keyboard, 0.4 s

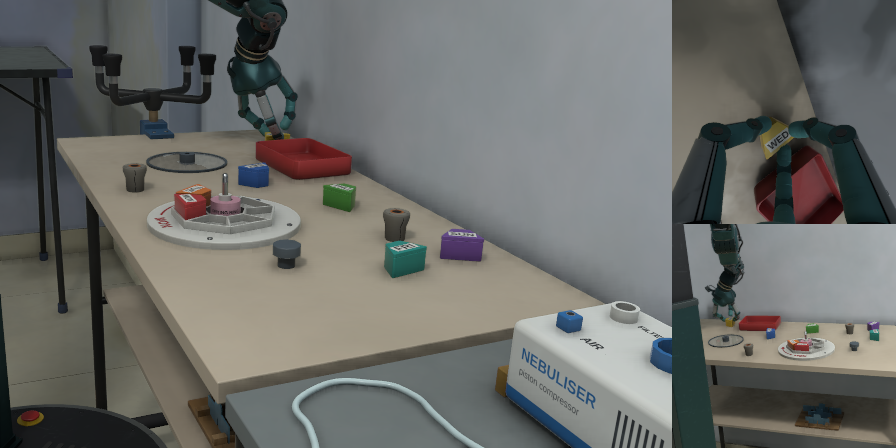R -95 298 1467, 36 90 24, 86 -22 -46, 28, tips 0 -26 152, 13 8 148, -22 13 152. Base. Camera 338, 2 31 95, 100 -5 0

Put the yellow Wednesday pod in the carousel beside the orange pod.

> r8 w1 x17 index -1 -1 0 middle 1 0 0
